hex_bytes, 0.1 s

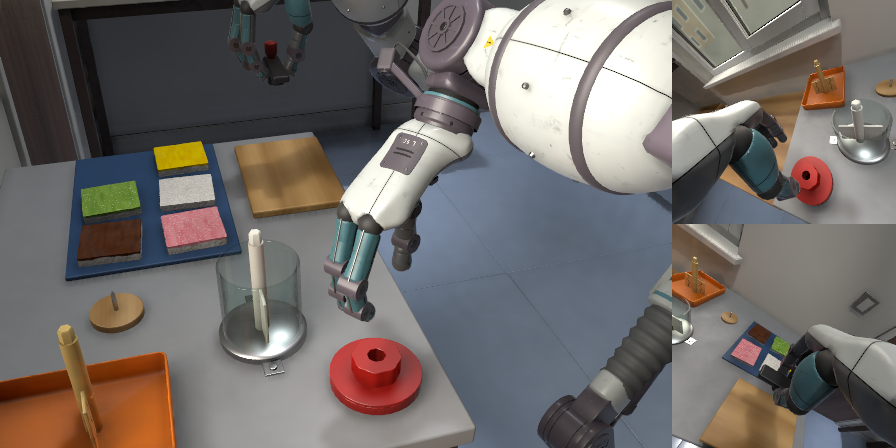R -93 371 983, 0 100 1, -97 0 -25, 21, tips 22 36 153, 30 77 154, 6 78 154. L 45 443 559, -1 100 1, 61 0 79, 69, tips 21 -13 154, 30 -103 155, 5 -103 154. Base. Camera 599, 0 56 83, 100 0 0

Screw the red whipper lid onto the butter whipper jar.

800800800800800800F1F8008008008008008008008008007FA8038E47F48037446AC800800800800800800800800800800800800
